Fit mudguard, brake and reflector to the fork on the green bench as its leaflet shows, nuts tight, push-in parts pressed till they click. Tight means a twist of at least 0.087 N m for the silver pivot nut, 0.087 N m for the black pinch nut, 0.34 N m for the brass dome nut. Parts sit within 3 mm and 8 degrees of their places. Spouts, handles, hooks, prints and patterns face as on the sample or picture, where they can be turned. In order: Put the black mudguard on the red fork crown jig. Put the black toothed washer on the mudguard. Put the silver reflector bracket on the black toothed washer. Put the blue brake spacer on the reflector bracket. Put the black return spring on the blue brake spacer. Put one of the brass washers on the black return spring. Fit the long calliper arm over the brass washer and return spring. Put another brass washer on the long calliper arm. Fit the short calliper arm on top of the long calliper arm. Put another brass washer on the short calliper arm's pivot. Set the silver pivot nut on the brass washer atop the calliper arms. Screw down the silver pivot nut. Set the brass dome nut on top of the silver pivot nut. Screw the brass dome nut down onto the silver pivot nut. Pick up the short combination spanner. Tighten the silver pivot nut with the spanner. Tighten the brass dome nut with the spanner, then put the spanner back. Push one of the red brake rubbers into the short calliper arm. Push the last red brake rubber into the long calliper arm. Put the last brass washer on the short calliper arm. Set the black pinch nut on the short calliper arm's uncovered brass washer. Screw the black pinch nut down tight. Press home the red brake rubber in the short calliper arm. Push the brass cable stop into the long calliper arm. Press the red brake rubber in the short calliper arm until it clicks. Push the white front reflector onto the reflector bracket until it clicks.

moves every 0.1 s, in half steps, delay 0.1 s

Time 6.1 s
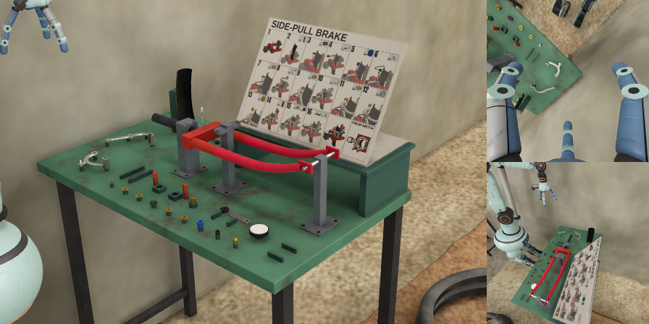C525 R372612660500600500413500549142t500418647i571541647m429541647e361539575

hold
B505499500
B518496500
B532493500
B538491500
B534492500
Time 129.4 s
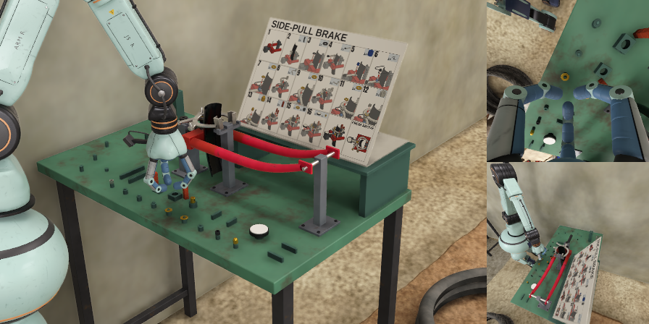C525 R449689612500600500569500572019t500483632i516509632m485509632e405551603

R496540499500498500500
R498516499
hold
hold
hold
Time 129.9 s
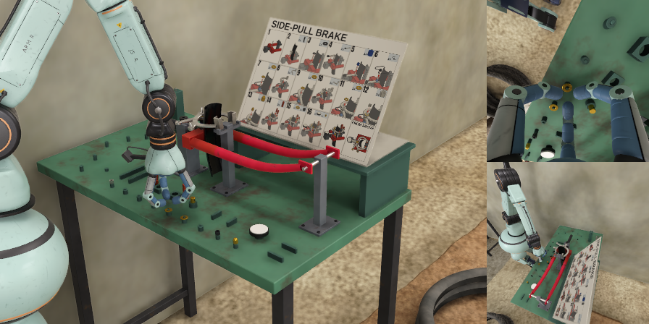C525 R449696611500600500568500573019t500483632i516509632m485509632e412555606

R500512500
R498522499
R498526499
R498522499
R500512500
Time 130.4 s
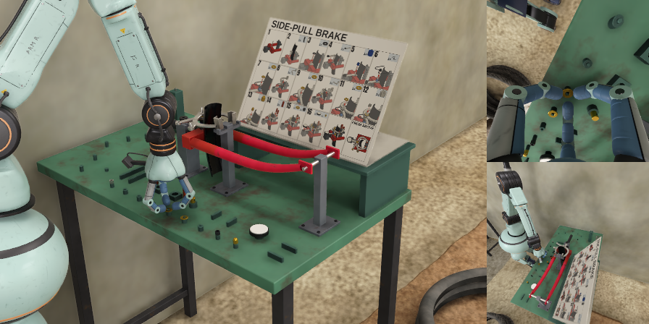C525 R448701611500600500568500573019t500483632i516509632m485509632e415558607

R500504500
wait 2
Rt500505500i496498500m504497500
hold
Ri496498500m504497500
Ri496498500m504498500
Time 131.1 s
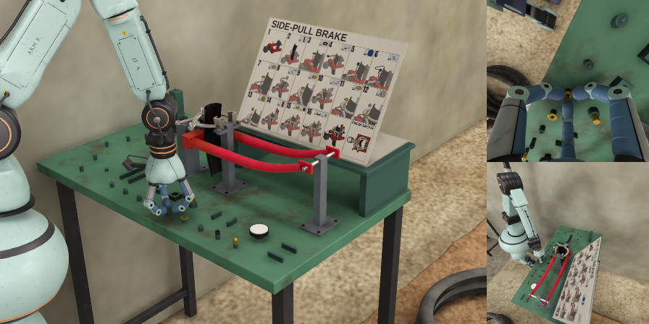C525 R448702611500600500568500573015t500485632i514508632m487508633e416559607

Rt500500499i498499499m502499498
Rt500503497i495497496m506497495
Rt500506496i492495493m509496493
Ri491495493m509496494
Rt500505497i493496495m508497495
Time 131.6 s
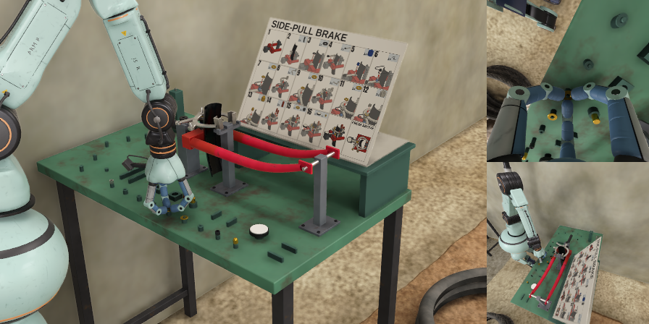C525 R448702611500600500568500573011t500486632i512507632m488506632e416559607

Ri494496495m506497496
hold
hold
R501476503500498500500
R502450505500494500500
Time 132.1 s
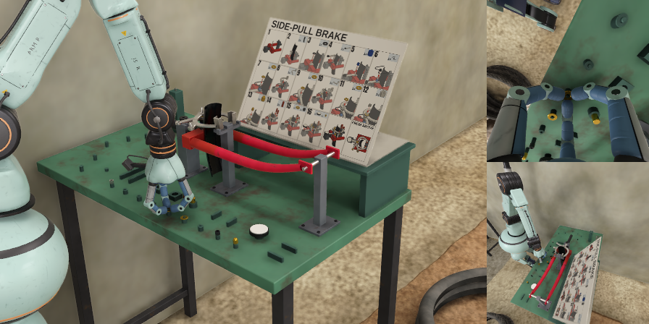C525 R448702611500600500568500573011t500486632i512507632m488506632e416559607

R507424515501488498500
R512406526500486500500
R517398536500486500500
R520400544500486500500i493495495m508497496
R524404551500484500500t500506496i492495494m508496495
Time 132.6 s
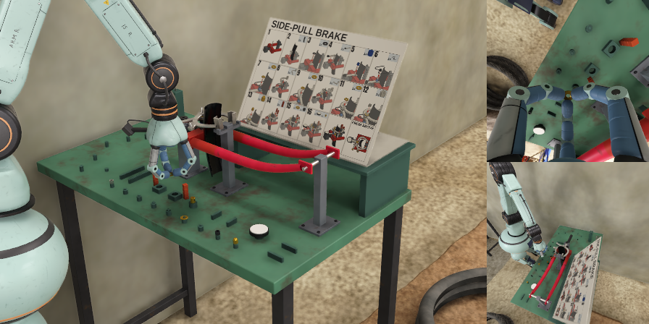C525 R451678617501600500560499580011t500486632i512507632m488506632e400549603

R526408558499484502500m509496494
R529414566499484502500i491494493
R532422571500482500500
R535430581500480500500
R536444588502478501500
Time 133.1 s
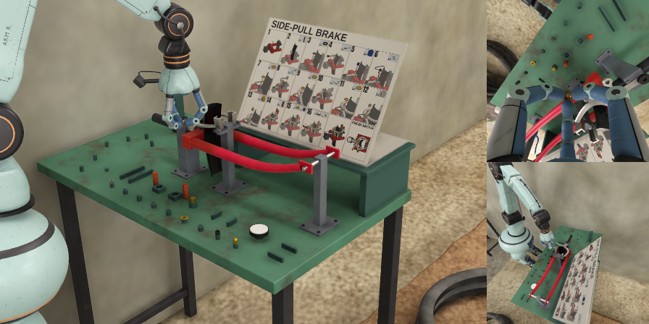C525 R459655634501600500546500589011t500486632i512507632m488506632e392545603

R538464595502476501500
R537486590500476500500
R529506572500476500500
R518518545502480501500
R508514520503488499500i493495494m507497496
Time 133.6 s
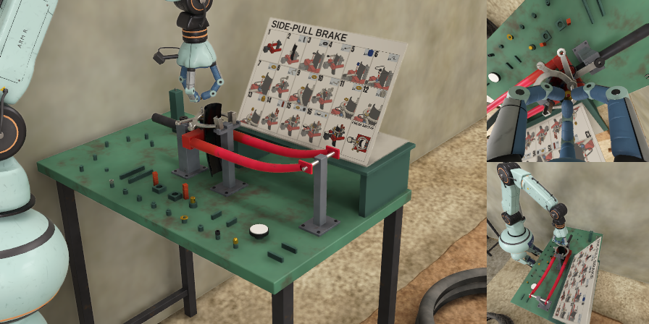C525 R467649656500600499526501597011t500486632i512507632m488506632e401551611

R502506505t500504497i494496495m506498497
hold
hold
R501502498i494495495
R501506498
R501510498
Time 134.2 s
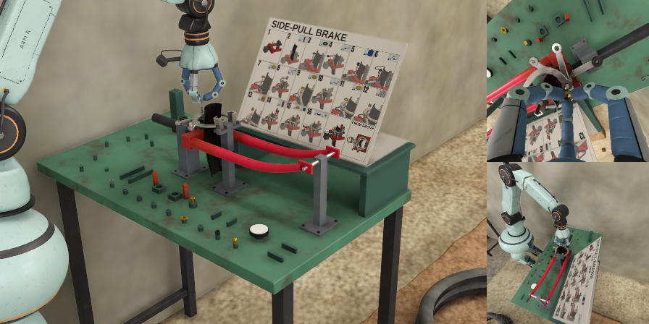C525 R468651658500600500523500597011t500486632i513507632m488506632e402553613

R501512498
R500512500
R500512500
R500512500
R500512500499498502500
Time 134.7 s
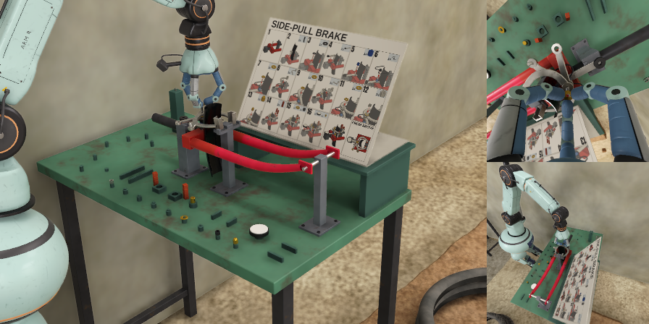C525 R468654657500600500523500597011t500486632i513507632m488506632e403553614

R500510500
R500512500500500500500
R500512500
R500512500
R500512500
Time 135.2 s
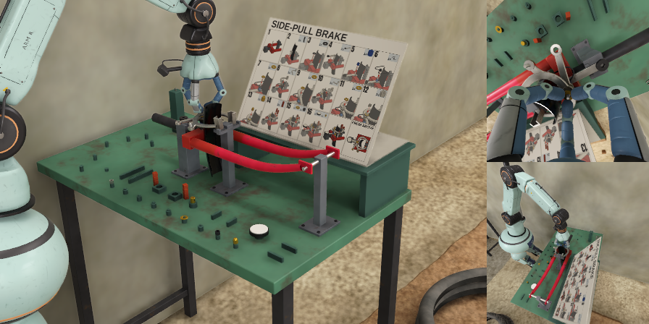C525 R468657657500600500522500597011t500486632i513507632m488506632e404554614

R500508500
hold
hold
hold
Ri495496496m505499498
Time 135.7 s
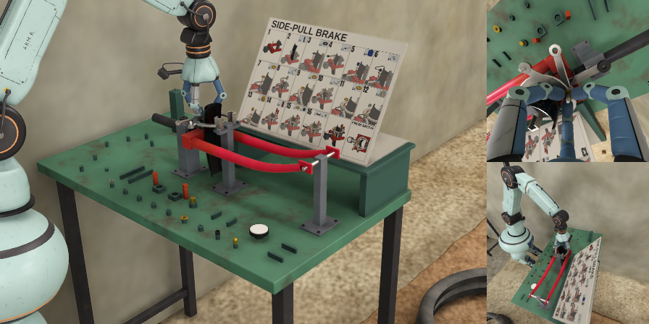C525 R468659657500600500522500597011t500486632i513507632m488506632e405555615

R500502500t500502499i498498498m502499499
Rt500499500i501500500m499500500
R500500500t500497500i502501500m497501500
R500498500t500497500i503502500
R500494500i502501500
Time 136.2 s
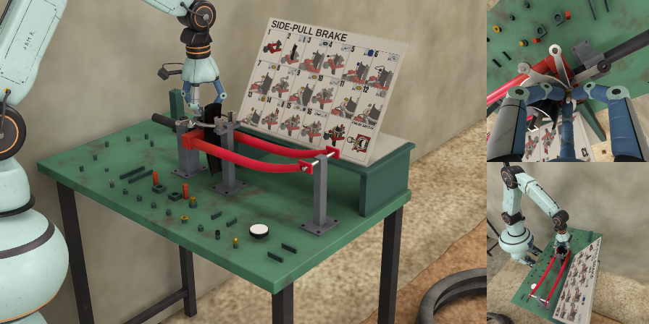C525 R468659657500600500522500597013t500485632i513507632m488506632e405555615

R497482501m499501500
R490470503m499502500
R469476508
R449492511i500501500
R427514508
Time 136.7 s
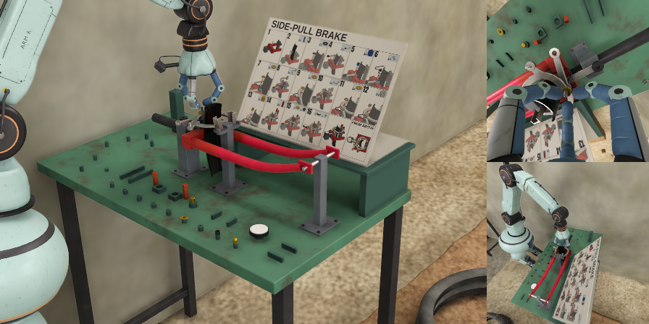C525 R465654658500600500522500597018t500483632i515508632m485508632e402553613

R412530502
R408540494
R410546489
R410550484
R413552481
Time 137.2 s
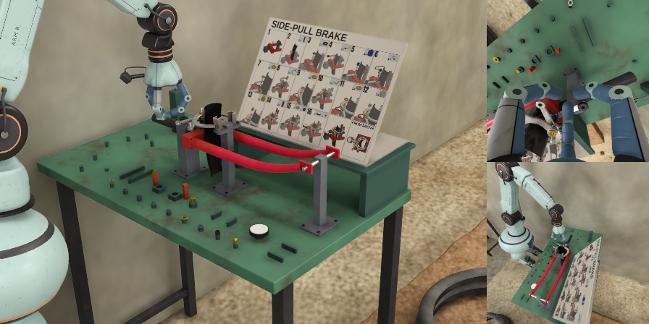C525 R443662658500600500522500597018t500483632i515509632m485509632e391548611

R416556478
R421556478
R423562478
R427566480
R437572481
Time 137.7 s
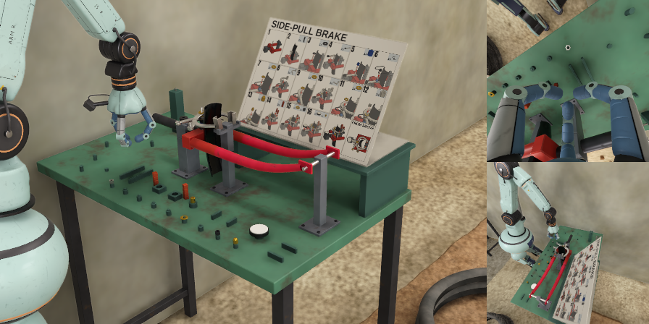C525 R421678652501600500522500597018t500483632i515509632m485509632e387546611

R448572485
R465562490
R482548496
R494526498
hold
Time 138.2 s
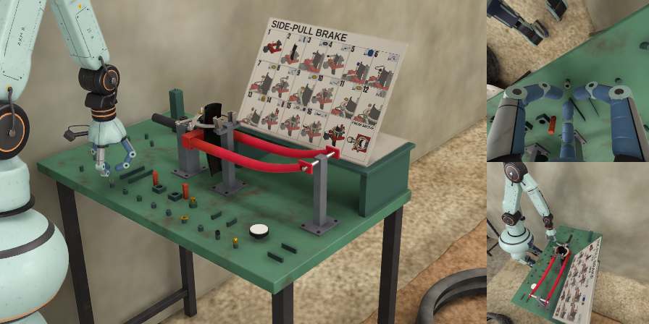C525 R409695649500600500522500597018t500483632i515509632m485509632e391552621

hold
hold
R500512500
R498526499
R498530499
